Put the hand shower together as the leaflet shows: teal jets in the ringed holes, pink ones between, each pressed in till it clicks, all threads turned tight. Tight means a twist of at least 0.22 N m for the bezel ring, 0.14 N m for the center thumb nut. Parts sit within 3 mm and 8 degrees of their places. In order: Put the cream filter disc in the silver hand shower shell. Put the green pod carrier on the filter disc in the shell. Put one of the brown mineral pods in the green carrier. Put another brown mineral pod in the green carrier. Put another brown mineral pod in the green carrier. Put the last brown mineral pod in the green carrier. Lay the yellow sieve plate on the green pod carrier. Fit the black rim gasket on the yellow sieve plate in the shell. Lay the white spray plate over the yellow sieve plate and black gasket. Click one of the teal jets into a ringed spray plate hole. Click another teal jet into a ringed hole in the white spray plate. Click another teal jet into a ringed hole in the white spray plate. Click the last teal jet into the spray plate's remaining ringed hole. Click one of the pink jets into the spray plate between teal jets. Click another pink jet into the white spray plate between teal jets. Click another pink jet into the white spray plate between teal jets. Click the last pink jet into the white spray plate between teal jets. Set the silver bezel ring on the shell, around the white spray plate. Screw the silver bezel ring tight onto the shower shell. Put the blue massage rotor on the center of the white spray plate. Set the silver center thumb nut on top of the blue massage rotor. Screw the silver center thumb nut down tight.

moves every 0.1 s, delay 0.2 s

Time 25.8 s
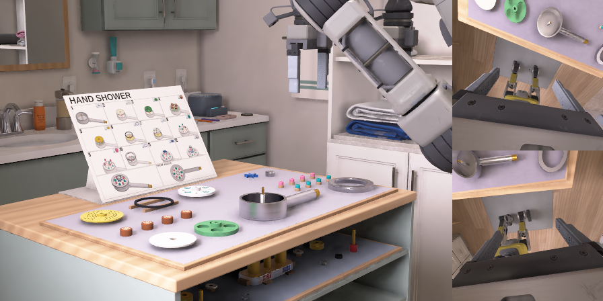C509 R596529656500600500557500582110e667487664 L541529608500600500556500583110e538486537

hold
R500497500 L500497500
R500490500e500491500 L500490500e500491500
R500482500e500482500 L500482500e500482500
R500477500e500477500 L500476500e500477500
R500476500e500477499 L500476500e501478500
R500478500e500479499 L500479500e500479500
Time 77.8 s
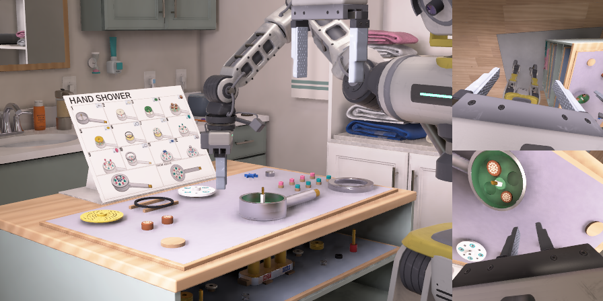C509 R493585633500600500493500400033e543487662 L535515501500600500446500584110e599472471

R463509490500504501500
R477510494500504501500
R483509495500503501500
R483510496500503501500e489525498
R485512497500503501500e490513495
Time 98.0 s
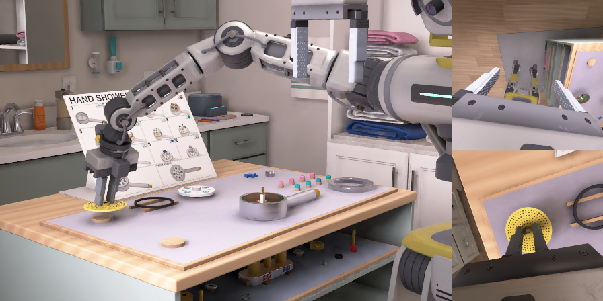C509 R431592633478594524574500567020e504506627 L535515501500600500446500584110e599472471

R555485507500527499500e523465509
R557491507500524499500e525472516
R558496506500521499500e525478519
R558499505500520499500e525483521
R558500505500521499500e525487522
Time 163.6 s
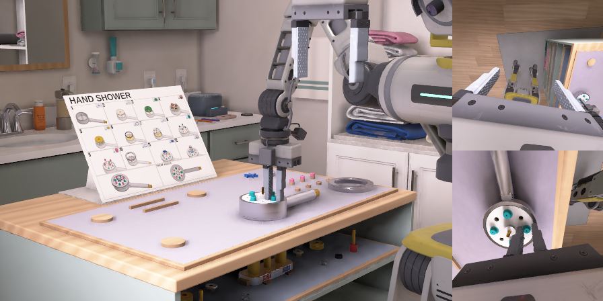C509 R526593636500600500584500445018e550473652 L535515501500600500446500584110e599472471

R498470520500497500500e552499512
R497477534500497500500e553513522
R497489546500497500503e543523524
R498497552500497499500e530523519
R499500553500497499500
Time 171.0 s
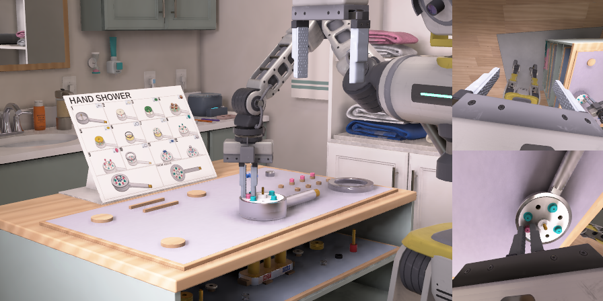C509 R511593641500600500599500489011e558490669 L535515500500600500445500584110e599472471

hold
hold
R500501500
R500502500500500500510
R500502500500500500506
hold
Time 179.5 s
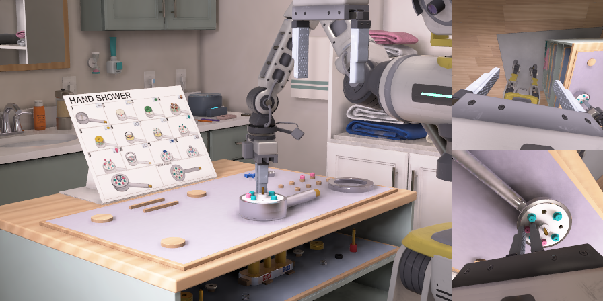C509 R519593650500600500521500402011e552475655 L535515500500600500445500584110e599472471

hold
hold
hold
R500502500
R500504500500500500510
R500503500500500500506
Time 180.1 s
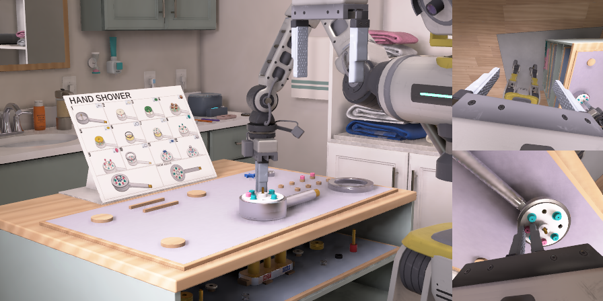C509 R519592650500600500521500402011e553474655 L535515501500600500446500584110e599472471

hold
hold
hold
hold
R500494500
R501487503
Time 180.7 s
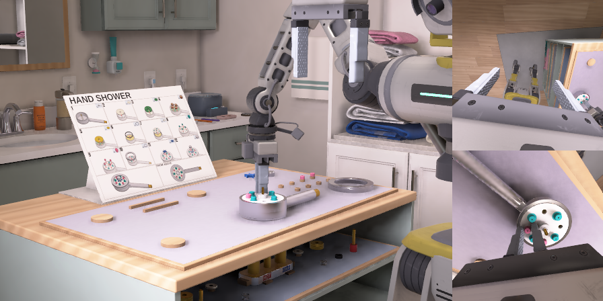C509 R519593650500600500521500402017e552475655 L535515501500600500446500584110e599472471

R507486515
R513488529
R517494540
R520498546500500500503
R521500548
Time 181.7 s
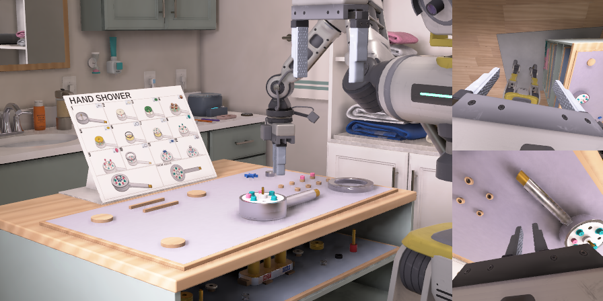C509 R533587682499600500521500402020e578479663 L535515501500600500446500584110e599472471

R520501548e513521510
R521502549501500500503e503517509
R521503548e498518511
R520505547
R518510544
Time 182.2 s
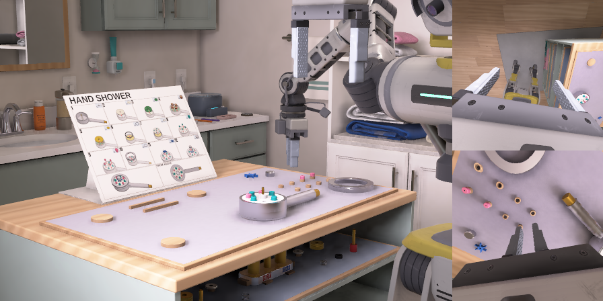C509 R543588708499600500521500402023e585490668 L535515501500600500446500584110e599472471

R516515538
R509516523
R503515509
R500509502
R500503500
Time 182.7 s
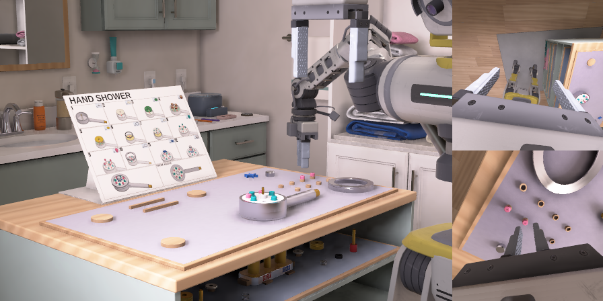C509 R552594729499600499521500402023e584503674 L535515501500600500446500584110e599472471

hold
hold
R499503500
R499507501
R500509501
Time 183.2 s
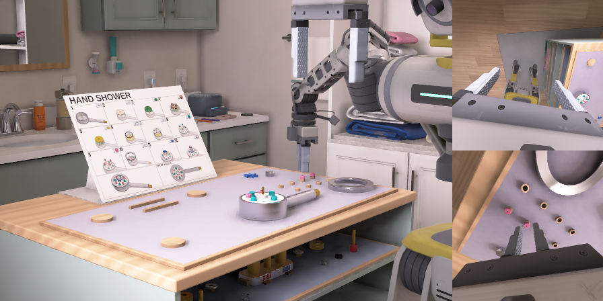C509 R552596729500600500521500402023e584505675 L535515501500600500446500584110e599472471

R500509501
R500508500
R500507500
hold
R500501500
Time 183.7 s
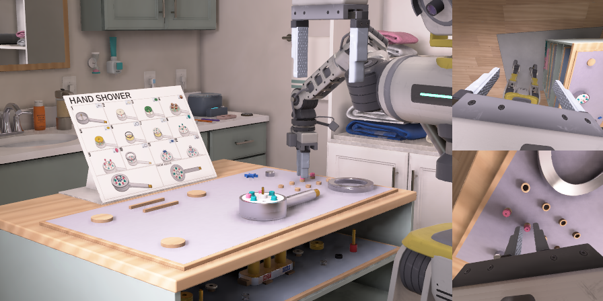C509 R552601729499600500521500402023e583508676 L535515501500600500446500584110e599472471

R500500500500500499477
hold
hold
hold
hold
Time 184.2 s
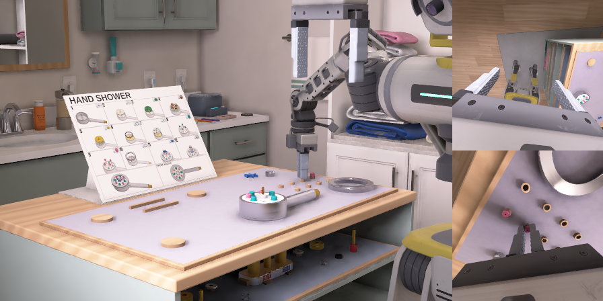C509 R552601729500600500521500402011e582508676 L535515501500600500446500584110e599472471

hold
R500493500
R499485499
R496473493
R491465486
R484466476
R477473466
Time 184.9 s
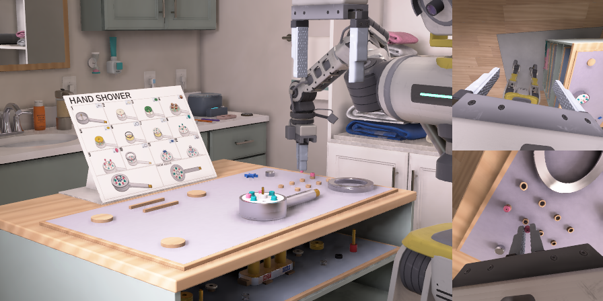C509 R551593728500600501521501402011e583503675 L535515501500600500446500584110e599472471

R473483460
R472490457
R472496456
R473499455
R475500454
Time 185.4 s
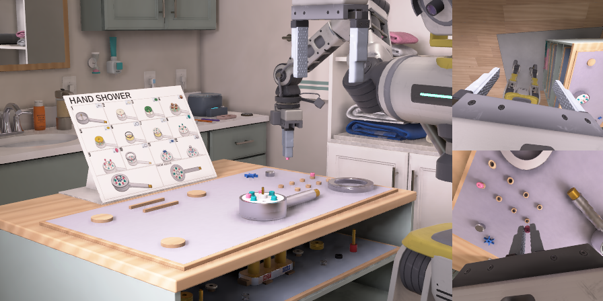C509 R538582708501600501521501402011e581487667 L535515501500600500446500584110e599472471

R478500453e489486490
R480500451499500501500
R483500450
R486500450
R488500449
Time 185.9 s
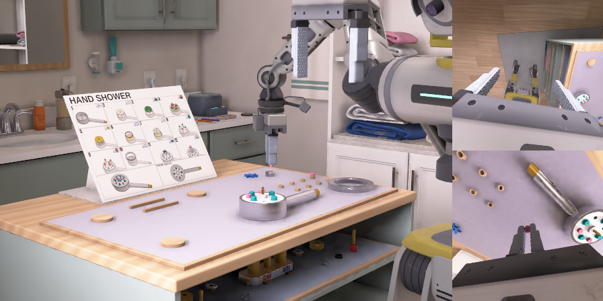C509 R526582682500600500521500402011e574477661 L535515501500600500446500584110e599472471

R490500449
R492500448e486490489
R494500448e490494493
R496501449e487496493
R498506452e484501497
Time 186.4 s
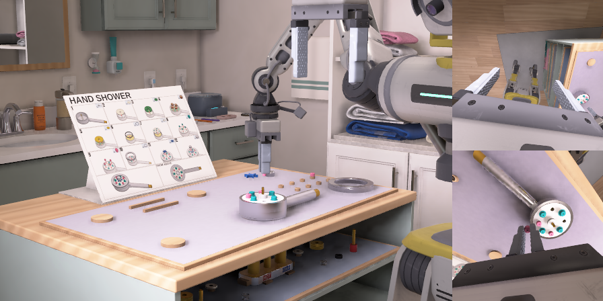C509 R521582654500600500521500402011e565470653 L535515501500600500446500584110e599472471

R498511457e482509506
R499514473e484514511
R499514489e488514512
R500509497e494510508
R500503499
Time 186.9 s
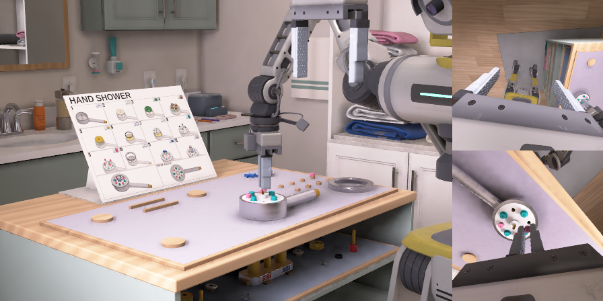C509 R520587634500600500521500402011e556471653 L535515501500600500446500584110e599472471

hold
hold
R499504501
R499508500
R500509500
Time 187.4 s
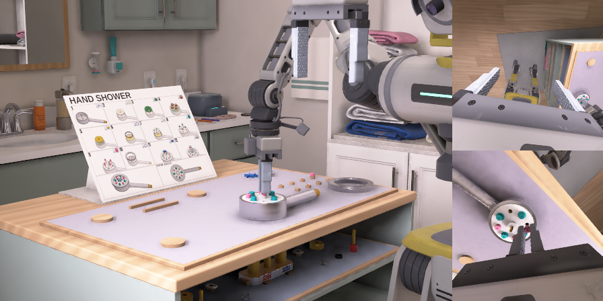C509 R520588633500600500521500402011e555474655 L535515501500600500446500584110e599472471

R500508500
R500509500
R500510500
R500509500
R500511500
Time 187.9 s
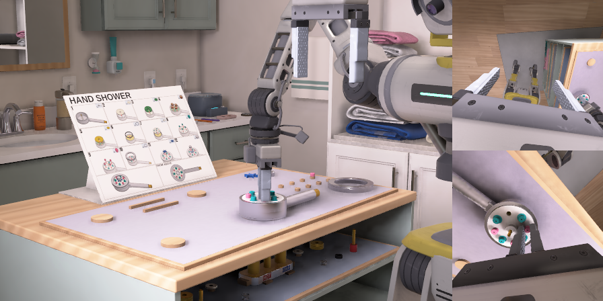C509 R520593633500600500521500402011e550476656 L535515501500600500446500584110e599472471

hold
hold
R500507500
R500503500
R500500500
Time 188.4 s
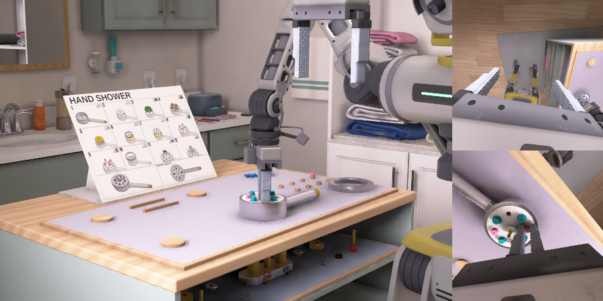C509 R520593633499600501521501402011e548476655 L535515500500600500446500584110e599472471

R500497500
R500496500
hold
hold
R500500500
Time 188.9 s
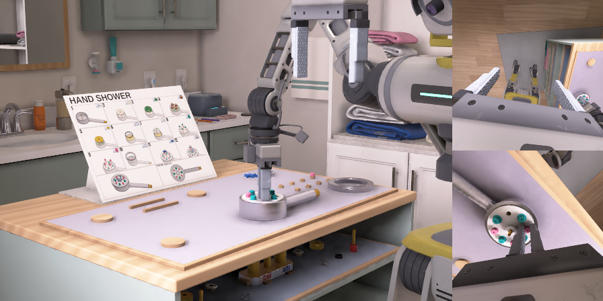C509 R520592633500600500521500402011e550476655 L535515501500600500446500584110e599472471

hold
R500502500
R500504500500500499510
R500503500500500499506
hold
hold
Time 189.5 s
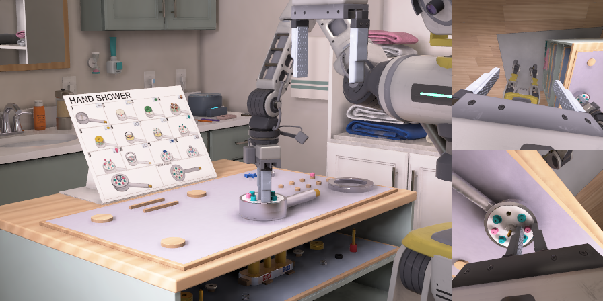C509 R520593633501600500521500402021e549476656 L535515501500600500446500584110e599472471

hold
hold
R500494500
R500486502500499501500
R500478510500496501500
R501475521500494500500
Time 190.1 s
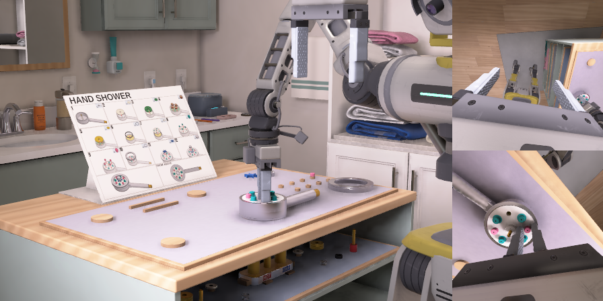C509 R520592633501600500521500402017e550476656 L535515501500600500446500584110e599472471

R502483535500493500500
R503494547500492500500
R505500552500492499500
R506501553500493499503
R508500553501492500500
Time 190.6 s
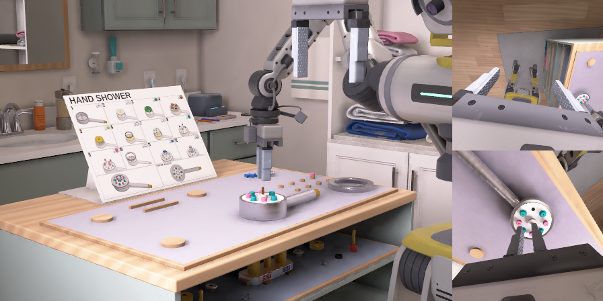C509 R520583647499600500531500405017e567474658 L535515501500600500446500584110e599472471

R511500552501492500500
R513500551501492500500
R515500551501492500500
R517500550500492500500
R520500549500492500500
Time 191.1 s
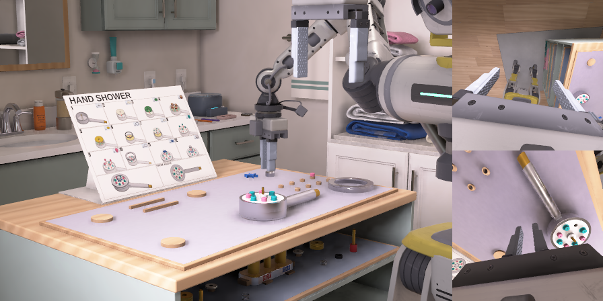C509 R525583676500600500544500410020e579482664 L535515501500600500446500584110e599472471

R522500548501492500500
R524500547501492500500e516519507
R527500545501492500500
R529500544501493500500
R530501544501493500500
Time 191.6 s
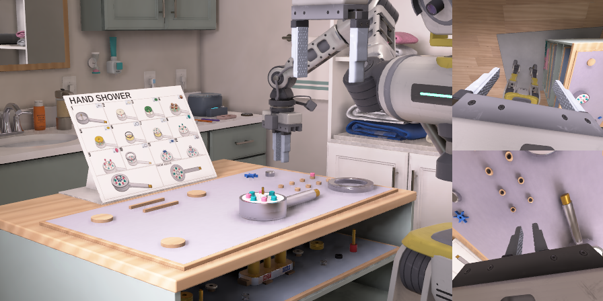C509 R536583702500600500557500418020e588491669 L535515501500600500446500584110e599472471

R530503543500493499503
R529507543500493499500
R528510542501492500500
R525518536501491500500
R520524529501490500500
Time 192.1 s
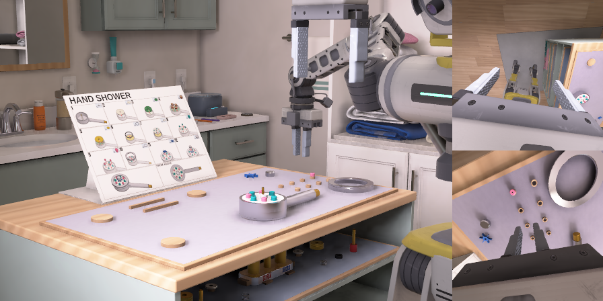C509 R552585726500600499567499426023e591503673 L535515501500600500446500584110e599472471

R510523517501492500500
R503518506
R499510501
R500503500500499499500
hold
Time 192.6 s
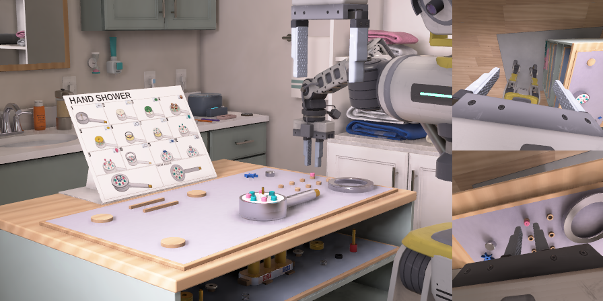C509 R560595738500600500576500435023e589516676 L535515501500600500446500584110e599472471

R500500500500500500500
hold
R500503501
R500507501
R500509501
R500509501
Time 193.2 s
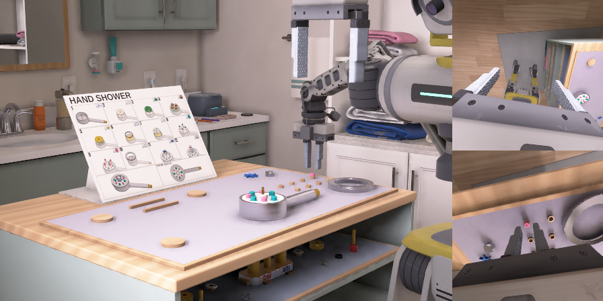C509 R560597739500600500577500436023e588517677 L535515501500600500446500584110e599472471

R500508501
R500506500
R500503500
hold
hold
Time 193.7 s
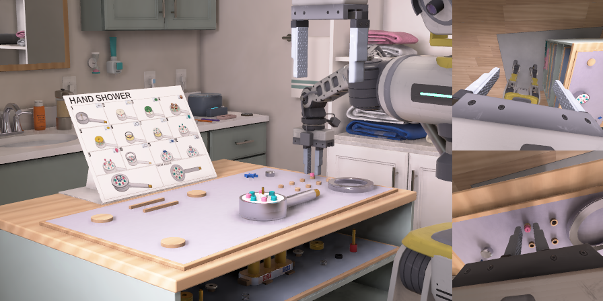C509 R560601739500600500577500436023e587520677 L535515501500600500446500584110e599472471

R500500500500500500476
hold
hold
hold
hold
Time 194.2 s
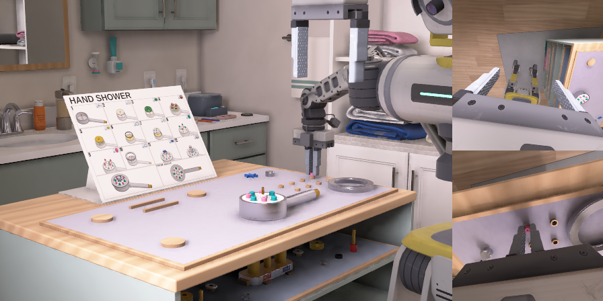C509 R560601739500600500577500436011e587520677 L535515501500600500446500584110e599472471

hold
R500494500
R499485500500499500500
R496472497500495500500
R491462493500491500500
R482459487500489500500
R472463481500489500500
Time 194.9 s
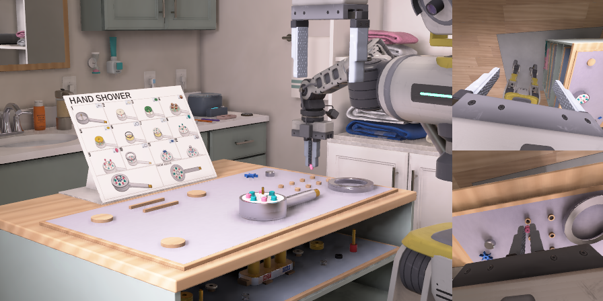C509 R559593738500600500580500440011e588516677 L535515501500600500446500584110e599472471

R465473476499489500500
R460482474499490501500e494486497
R457490472499491501500
R457495471500491500500
R458498468500491500500
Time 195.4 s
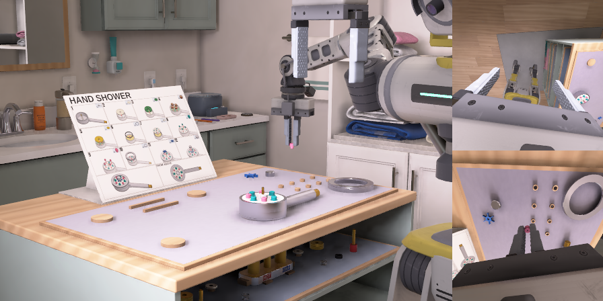C509 R542577726500600500590500457011e587502674 L535515501500600500445500584110e599472471

R461500465500491500500
R466500461500490500500
R471500457500489501500
R478500453499489501500
R484500451499490500500
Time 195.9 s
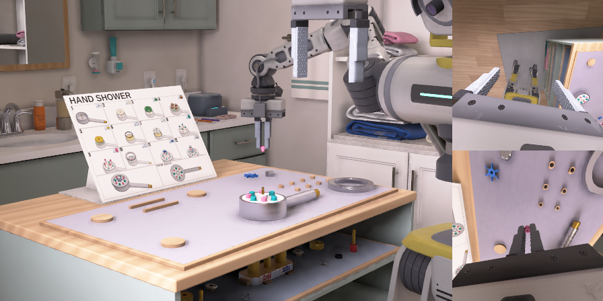C509 R521576707500600501596500474011e580497673 L535515501500600500446500584110e599472471

R492500449499490500500
R499500448499490500500e508491495
R505499448500491500500e510491494
R509499448500492500500
R513500449499492500500
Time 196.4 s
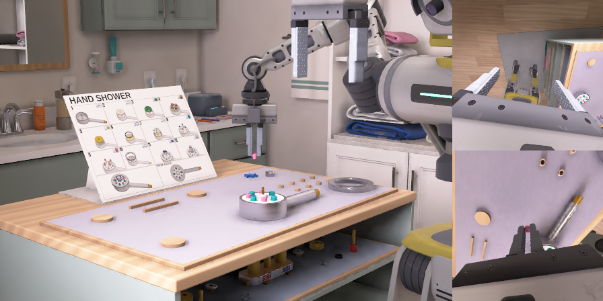C509 R517576680500600500600500492011e581491670 L535515501500600500446500584110e599472471

R515501450499492500500e510494494
R516502450499491500500e511505500
R515505452499491500500e507509504
R512516460500491500500e494507505
R509527470500491500500
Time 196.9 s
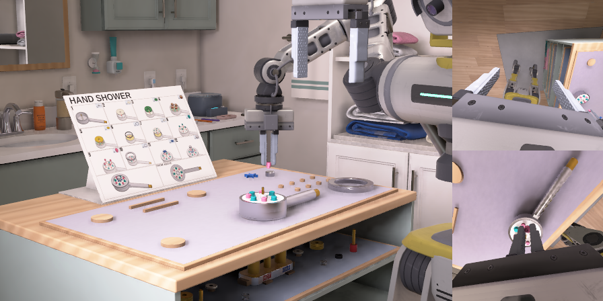C509 R524577653499600500600501508011e586488667 L535515501500600500446500584110e599472471

R505527483499493500500
R502519494499496500500
R501509499
hold
hold
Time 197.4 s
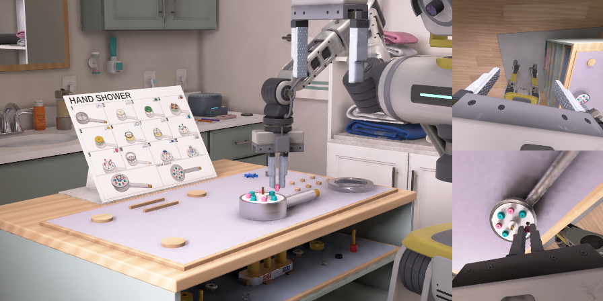C509 R528588642500600500598501520011e580491670 L535515501500600500446500584110e599472471

R500504501
R500509501500500499500
R500510501
R500508500
R500508500
R500509500
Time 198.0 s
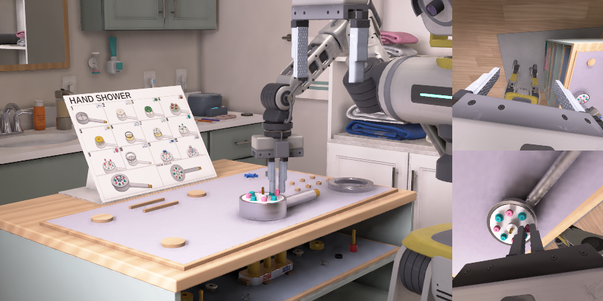C509 R528591642500600500598500520011e577492671 L535515501500600500446500584110e599472471

R500510500
R500512500
hold
hold
R500507500
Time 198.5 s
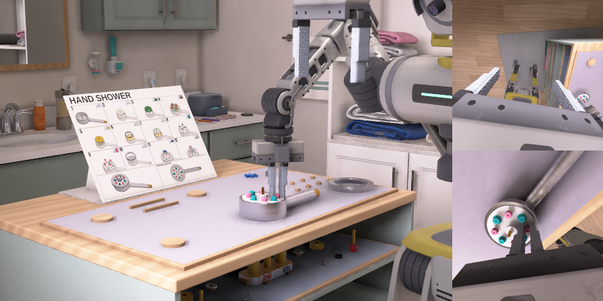C509 R528593642499600500598500520011e575493671 L535515500500600500446500584110e599472471

R500503500
R500499500
R500497500
R500496500
hold
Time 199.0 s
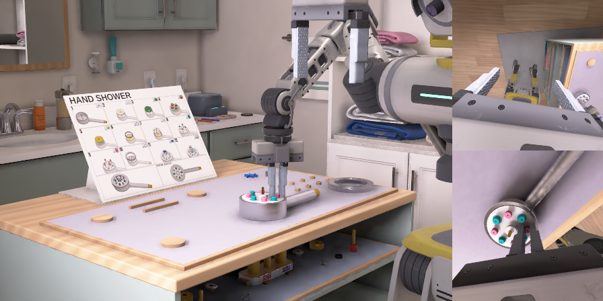C509 R528593642500600500598500520011e575492671 L535515501500600500445500584110e599472471

hold
hold
R500502500
R500504500500499500510
R500503501500500500506
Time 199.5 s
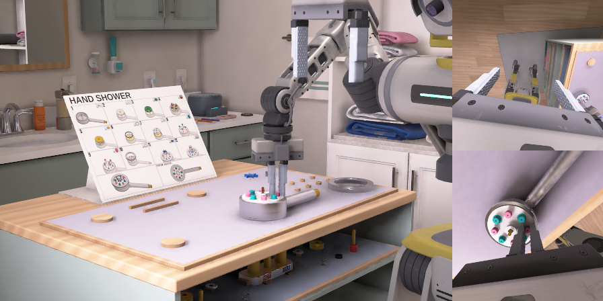C509 R528592642500600500598500520011e576492671 L535515501500600500446500584110e599472471

hold
R500500500
hold
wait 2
R500494500
R499488503500501500504
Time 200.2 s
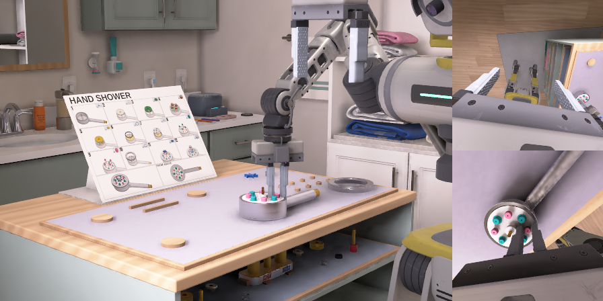C509 R528593642500600500598500520017e575492671 L535515501500600500446500584110e599472471

R498486517500503500500e517497497
R497488532500506500508e520498497
R498494544500507500500e518500497
R500498551500507500505e515502498
R505500552500508500500e516504499
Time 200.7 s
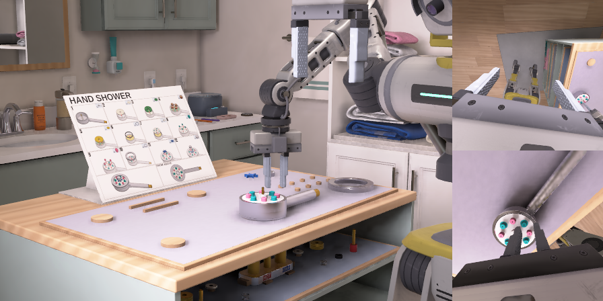C509 R527588649500600500599500516025e582491670 L535515501500600500446500584110e599472471

R510500549500509500504e509496496
R513501539500507500500e488474487
R513500529501505500500e474462481
R513499524502505500500e476470484
R515499524501505500505e484482489
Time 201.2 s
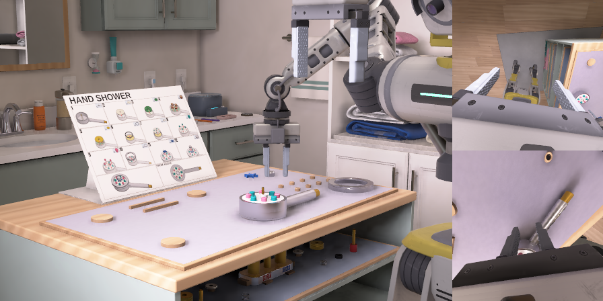C509 R530588674500600499600500502034e585487667 L535515501500600500446500584110e599472471

R524501528500506500500e483484489
R534501532500508500504e485486490
R541499531500509500500e489490492
R545499528500508500500e494494495
R547500524501506500500e499498498
